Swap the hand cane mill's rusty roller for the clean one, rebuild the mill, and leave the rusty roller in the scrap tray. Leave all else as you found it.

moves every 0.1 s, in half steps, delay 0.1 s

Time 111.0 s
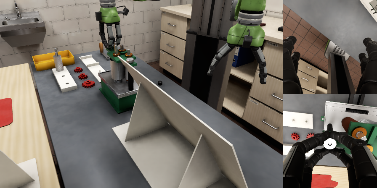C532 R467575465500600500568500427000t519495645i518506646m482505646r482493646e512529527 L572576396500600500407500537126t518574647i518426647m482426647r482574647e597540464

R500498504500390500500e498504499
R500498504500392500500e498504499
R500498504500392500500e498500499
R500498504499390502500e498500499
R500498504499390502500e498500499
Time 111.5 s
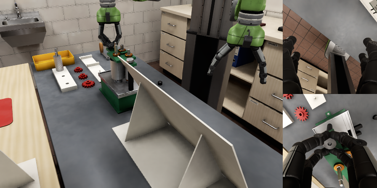C532 R468575465500600500598500518000t519494645i518506646m482505646r482493646e512529527 L572576396500600500407500537126t518574647i518426647m482426647r482574647e597540464

R500498504500390500500e497500498
R498498503500392500500e497498496
R498498503500392500500e497498498
R500498504500390500500e498500499
R499498502500390500500e497504496
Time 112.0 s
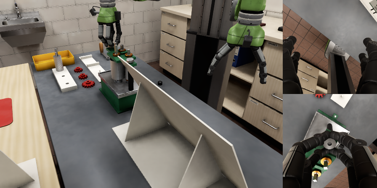C532 R467575465500600500538500592000t519494645i518506646m482504646r482493646e512529527 L572575396500600500407500537126t518574647i518426647m482426647r482574647e597540464

R499498502498390499500
R501498503498390499500
R501498503499390502500
R501498503499390502500
R501498503500390500500
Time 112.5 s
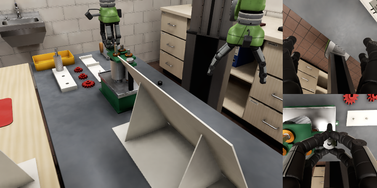C532 R467575465500600500442500582000t519494645i518506646m482504645r482493646e512526527 L572575396500600500407500537126t518574647i518426647m482426647r482574647e597540464

R501500503500398500500
R501500503500436500500t499506497
R501498503500476500500
hold
hold
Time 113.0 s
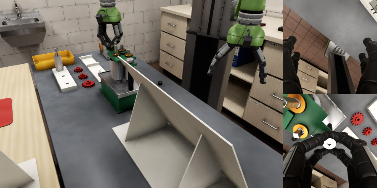C532 R467575465500600500403500526000t519494645i518506646m482504645r482493646e512523527 L572575396500600500407500537126t518574647i518426647m482426647r482574647e597540464

Rr500513494e497508496
R501498503500508500500t500503498i500492496m500493496r500508496e496516495 Le499498497
R501496503500544500500t500496500i500502499m500503499r500499499
R501496503500584500500t500492502i500508501m500510501r500493501
R501498503500604500500t500492501i500510501m500509501r500492501
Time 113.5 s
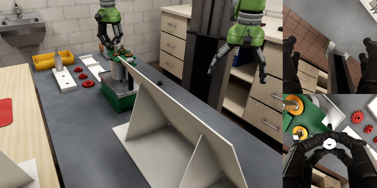C532 R467575465500600500408500538000t519493645i518506645m482506645r482493646e512526527 L572576396500600500407500537126t518574647i518426647m482426647r482574647e597540464

R501498503500608500500t500494501i500510502m500508501r500492501
R501498503500610500500t500498500i500506501m500504501r500494501
R501500503500610500500i500501500r500498500
R501500503500608500500
R502500501500608500500i500499500r500501500
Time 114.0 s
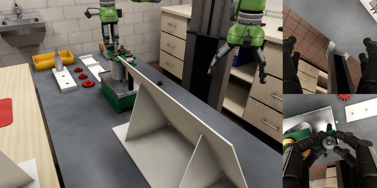C532 R467574466500600500481500598015t519485646i518516647m482515647r482484647e511531526 L572575396500600500407500537126t518574647i518426647m482426647r482574647e597540464

R502500501500608500500e499506497
R503500504500610500500m500499500
R503498504500610500500e498504499
R501498503500608500500e498500499
R501498503500608500500e498496499
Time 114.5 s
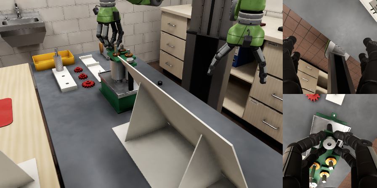C532 R467575466500600500572500569014t519485646i518515647m482515647r482485647e511534526 L572575396500600500407500537126t518574647i518426647m482426647r482574647e597540464

R501500503500610500500e499500497
R500500500500610500500e497500496
R500498500500608500500e497500496
R501498503500608500500e498500499
R501498503500608500500e498500499
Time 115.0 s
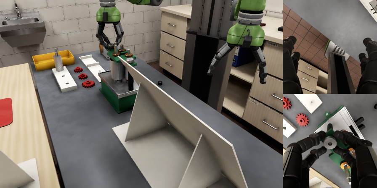C532 R467575465500600500597500477014t519485646i518515647m482515647r482485647e511534525 L572575396500600500407500537126t518574647i518426647m482426647r482574647e597540464

R501498503500610500500e498500499
R501500503500610500500e498500499
R501500503500608500500e498498499
R501498503500608500500e498498499
R501498503500610500500e498500499
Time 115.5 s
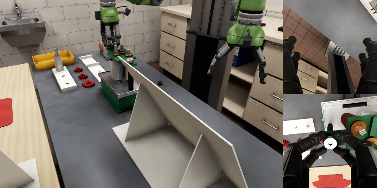C532 R467575465500600500534500406014t519485646i518515647m482515647r482485647e511534526 L572576396500600500407500537126t518574647i518426647m482426647r482574647e597540464

R501498503500610500500e498500499
R501498503500608500500e498500499
R501498503500608500500e498500499
R501500503500610500500e498502499
R502500501500610500500
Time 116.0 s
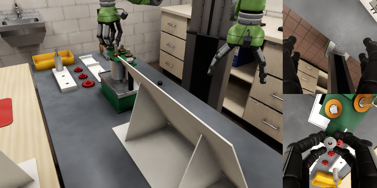C532 R467574466500600501439500421014t519485646i518515647m482515647r482485647e511534525 L572575396500600500407500537126t518574647i518426647m482426647r482574647e597540464

R502500501499608502500
R501498503499602502500
R501498503500564500500
R501498503500524500500
hold
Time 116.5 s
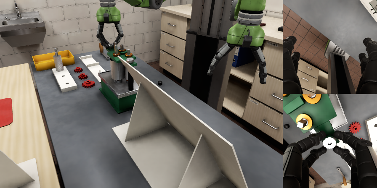C532 R467575465500600501400500497014t519485646i518515647m482515647r482485647e510538524 L572575396500600500407500537126t518574647i518426647m482426647r482574647e597540464

hold
Rt500502500i500497500m500496500r500503500
R501500503t500504500i500495500m500494500r500505500
Rt500504500i500495500
Rt500504500i500495500m500494500r500505500
Rt500504500i500495500m500494500r500505500
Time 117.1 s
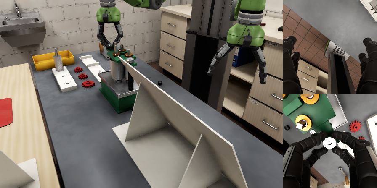C532 R467575466500600500400500498007t519488646i518512647m482510647r482488647e510538524 L572575396500600500407500537126t518574647i518426647m482426647r482574647e597540464

Rt499500500i500499500r500505500
R501498503498492499500t500499500m500498499r500506500
R501500503500456500500t500504498i500493497m500494497r500505498
R501500503500416500500t500508497i500487495m500489495r500510495
R503498502500396500500t500508497i500487494m500488494r500509494e504476505 Le499502497
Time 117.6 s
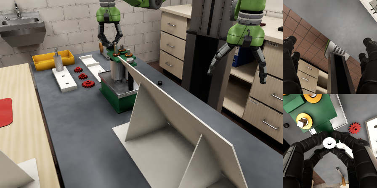C532 R467575466500600500401500485005t519489646i518511647m482507647r482493647e510537525 L572575396500600500407500537126t518574647i518426647m482426647r482574647e597540464

R503498504500392500500t500507497i500489495m500487494r500511494
R501496503500390500500t499507497i500488494m500489494r500510494
R503496504500390500500m500489494r500511495
R503496504500392500500
R501496503498392499500
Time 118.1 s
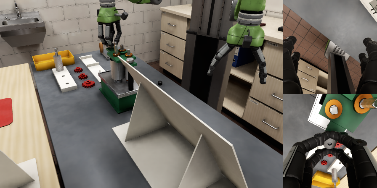C532 R467575465500600501458500409000t519496645i518506645m482502645r482496645e511532526 L572576396500600500407500537126t518574647i518426647m482426647r482574647e597540464

R501496503498390499500i500488495
R502496505500390500500e500498500
R502498505500392500500
R501498503500392500500e499500497
R500496504500392500500
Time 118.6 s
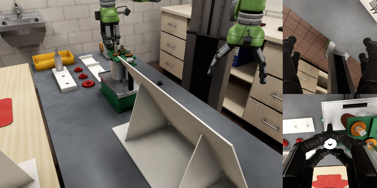C532 R467575465500600500553500415000t519496645i518505646m482502645r482496645e512530527 L572576396500600500407500537126t518574647i518426647m482426647r482574647e597540464

R500498504499392502500e499504497 Le499498497
R500498504499390502500e499506497
R500498504500390500500
R500498504500392500500
R500498504500392500500
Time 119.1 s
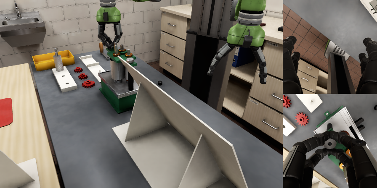C532 R467575465500600500600500499000t519496645i518505645m482502645r482496645e512529527 L572576396500600500407500537126t518574647i518426647m482426647r482574647e597540464

R500498504500392500500
R500498504500390500500
R500500504499390502500
R500500504499392502500
R499498502500392500500
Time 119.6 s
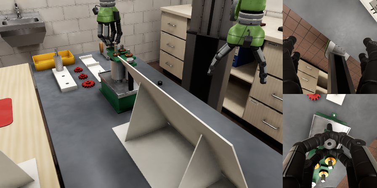C532 R468575465500600500546500589000t519495645i518504645m482502645r482496645e512524528 L572576396500600500407500537126t518574647i518426647m482426647r482574647e597540464

R499498502500390500500
R501498503500390500500
R501500503500392500500
R501498503498392499500
R501498503498392499500
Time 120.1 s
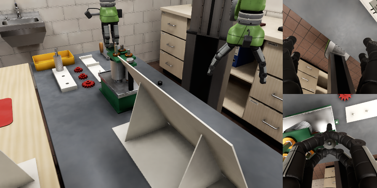C532 R467575466500600501460499591000t519495645i518504645m482502645r482496645e512524527 L572575396500600500407500537126t518574647i518426647m482426647r482574647e597540464

R501498503500390500500
R501500503500398500500
R501498503500436500500
R501498503500476500500
Re496538495
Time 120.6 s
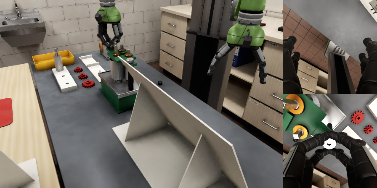C532 R467575466500600500404500528000t519495645i518504645m482502645r482496645e512524527 L572575396500600500407500537126t518574647i518426647m482426647r482574647e597540464

Re496538495
hold
hold
Rm500489495
Rt500500499i500496497m500497498r500504497
Rt500489501i500510500m500511501r500491500
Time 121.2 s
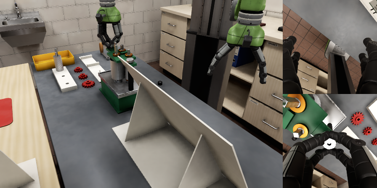C532 R467575466500600500404500526000t519495645i518504645m482501645r482495645e512524527 L572575396500600500407500537126t518574647i518426647m482426647r482574647e597540464

Rt500482502i500519501m500521502r500482501
Rt499482502i500520502m500524502r500480502
Ri500516501r500485501
Rt500496500i500506500m500507500r500494500
Ri500501500
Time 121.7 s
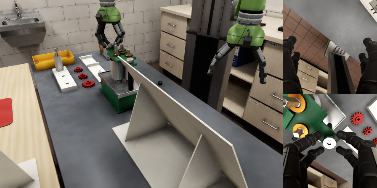C532 R467575466500600500404500527031t518476647i518523646m482523646r482477646e512524527 L572575396500600500407500537126t518574647i518426647m482426647r482574647e597540464

Rt500501500
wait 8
R503500504e498510499
R503500506e500514500 Le499500497
R505500512e503512506 Le499498497
R505496516
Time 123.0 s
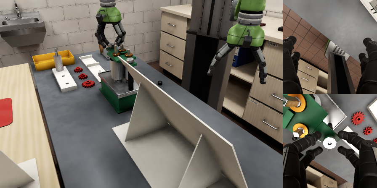C532 R468575466500600500404500527032t518476647i518524646m482525646r482476646e512525527 L572576396500600501407500537126t518574647i518426647m482426647r482574647e597540464

R504498521
R507500520
R504500514
hold
hold
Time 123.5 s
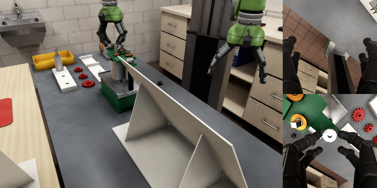C532 R469575470500600500404500527032t518476647i518524646m482525646r482476646e514528530 L572575396500600500407500537126t518574647i518426647m482426647r482574647e597540464

hold
hold
Rt500503500i500498500m500498500r500502500
Rt500505500i500496500m500496500r500504500
Rt500505500i500496500m500496500
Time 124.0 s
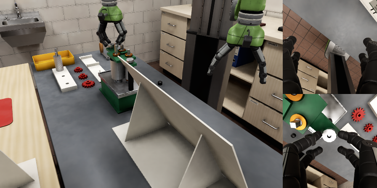C532 R469575470500600500404500527029t518478647i518523646m482524646r482477646e514528530 L572575396500600500407500537126t518574647i518426647m482426647r482574647e597540464

Rt500502500i500496500m500496500r500504500
Rt500500499i500501500m500496500r500504500
Rm500496500r500504500
Rm500496501r500504501
Rm500496500r500504500
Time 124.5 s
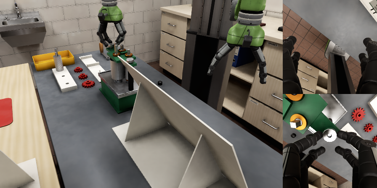C532 R469575470500600500404500527027t518479646i518522647m482518646r482482646e514528530 L572575396500600500407500537126t518574647i518426647m482426647r482574647e597540464

Rt500499500m500495500r500504500
Rm500494500r500505500
Rm500495500r500505500
Rm500495500r500505500
Rm500494500r500505500
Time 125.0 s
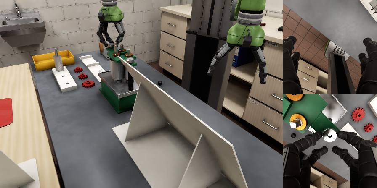C532 R469575470500600500404500527028t518478646i518522646m482511647r482489647e514528530 L572575396500600500407500537126t518574647i518426647m482426647r482574647e597540464

Rm500495500r500505500
Rm500495500r500505500
Rt500503499i500495499m500496498r500504498
Rt500508498i500488497m500489495r500510495
Rt500504500i500496500m500497499r500503499
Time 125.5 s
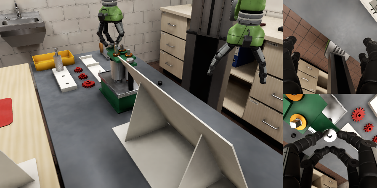C532 R469575470500600500404500527024t518479646i518520646m482506647r482494646e514528530 L572575396500600500407500537126t518574647i518426647m482426647r482574647e597540464

Rt500501500i500497499m500495498r500505498
Rt500506498i500491497m500488495r500512495
Rt500511495i500483493m500481490r500518490
Rm500481490r500519491
Rt500512496i500483494m500481490
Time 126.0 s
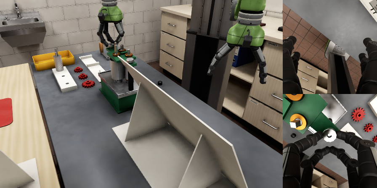C532 R469575470500600500404500527022t518481646i518519646m482505646r482494646e514528530 L572575396500600500407500537126t518574647i518426647m482426647r482574647e597540464

Rr500519491
hold
Rt500511496
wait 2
R501486503
R501472503500502500500
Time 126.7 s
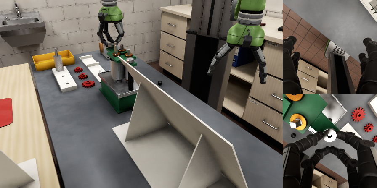C532 R469575470500600501404500527022t518481646i518519646m482505646r482495646e514528530 L572575396500600500407500537126t518574647i518426647m482426647r482574647e597540464

R498468508500520500500
R496474516500540500500
R491484532500558500500
R487494543500568500500
R485510547500572500500
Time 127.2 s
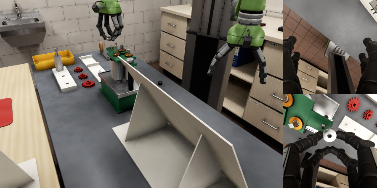C532 R467568474500600500417500556022t518481646i518519646m482505646r482495646e513528531 L572576396500600500407500537126t518574647i518426647m482426647r482574647e597540464

R486522541500572500500
R489536533500572500500
R492546526502572501500
R494552522502572501500
R494552522500572500500e507530513
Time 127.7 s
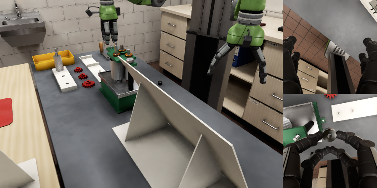C532 R464577483500600500470500595022t518481646i518519646m482505646r482495646e514537536 L572575396500600500407500537126t518574647i518426647m482426647r482574647e597540464

R494552522500574500500
R499552522500574500500
R503552520500572500500
R508552518500572500500
R513552514501572503500
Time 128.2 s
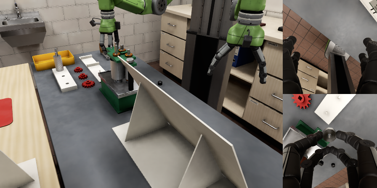C532 R464593488501600500541500591022t518481646i518518646m482505646r482495646e517549540 L572575396500600500407500537126t518574647i518426647m482426647r482574647e597540464

R518552513499574502500
R520552514500574500500
R520552514500574500500
R518552513500572500500
R518552513500572500500
